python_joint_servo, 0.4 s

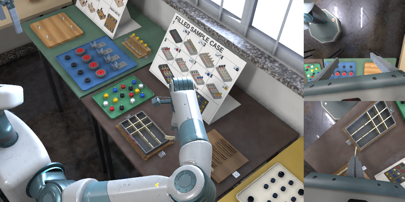R joints 132 51 -114 108 -64 91 -75, 533 -309 80, 0 -1 -100, 80 60 0, 2. L joints 14 136 6 98 138 -102 10, 352 504 276, 0 0 -100, 0 100 0, 128. Torso joints 378. Base. Camera -54 -776 1093, 47 49 -74, 71 -70 -1
right.servo_j([2.295, 0.888, -1.997, 1.884, -1.116, 1.594, -1.308])
right.gripper.move(0.002)
left.servo_j([0.245, 2.365, 0.100, 1.706, 2.412, -1.785, 0.170])
left.gripper.move(0.128)
torso.move(0.378)
base.move(0.000, 0.000, 0.000)

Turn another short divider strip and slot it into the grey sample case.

right.servo_j([2.240, 0.770, -1.875, 2.015, -1.073, 1.532, -1.639])
right.gripper.move(0.000)
